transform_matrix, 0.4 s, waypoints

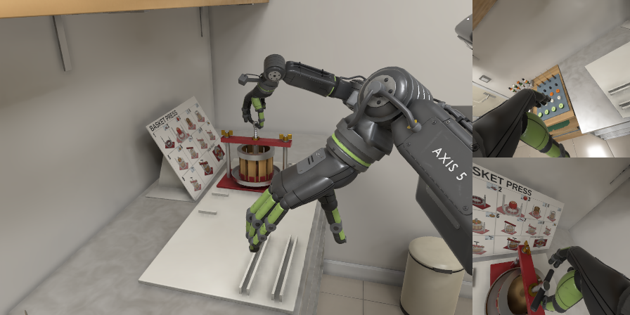R 510 -543 241, 0 0 -100, 55 -83 0, 63, tips 9 10 124, 24 88 125, 6 88 125, -10 40 66, -21 39 60. L 404 246 319, 0 -1 -100, -100 -1 0, 96, tips 15 12 123, 21 -106 124, 4 -106 125, -13 -107 122, -28 -104 102. Base. Camera 436 694 626, 10 -92 -39, -99 -10 -4
right matrix: 0.832 0.555 0.002 0.510 0.555 -0.832 -0.001 -0.543 0.001 0.002 -1.000 0.241; gripper: 0.063; thumb: 0.009 0.010 0.124; index: 0.024 0.088 0.125; middle: 0.006 0.088 0.125; ring: -0.010 0.040 0.066; little: -0.021 0.039 0.060
left matrix: 0.008 -1.000 -0.004 0.404 -1.000 -0.008 -0.006 0.246 0.006 0.004 -1.000 0.319; gripper: 0.096; thumb: 0.015 0.012 0.123; index: 0.021 -0.106 0.124; middle: 0.004 -0.106 0.125; ring: -0.013 -0.107 0.122; little: -0.028 -0.104 0.102
base: 0.000 0.000 0.000

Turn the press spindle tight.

right matrix: 0.832 0.555 0.000 0.540 0.555 -0.832 0.001 -0.536 0.001 -0.001 -1.000 0.240; gripper: 0.071; thumb: 0.016 0.001 0.124
left matrix: 0.009 -1.000 -0.004 0.405 -1.000 -0.009 -0.007 0.247 0.007 0.004 -1.000 0.318
